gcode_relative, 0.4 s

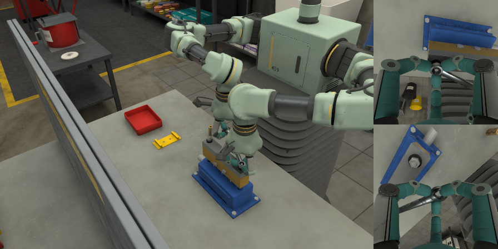R 413 52 172, -7 -6 -100, -98 -18 8, 19, tips 0 -17 131, 14 7 131, -17 10 132. L 465 186 162, -7 -6 -100, 63 -78 0, 17, tips 0 18 132, 14 -8 132, -13 -6 132. Base. Camera 893 621 777, -40 -69 -60, -83 55 -7

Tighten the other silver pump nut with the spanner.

T1 G91 G1 X1.3 Y0.4 Z-9.9 A2.0 B-2.7 C0.1 S4.1
T2 G91 G1 X1.3 Y1.4 Z-3.0 A2.1 B-2.7 C0.0 S1.7
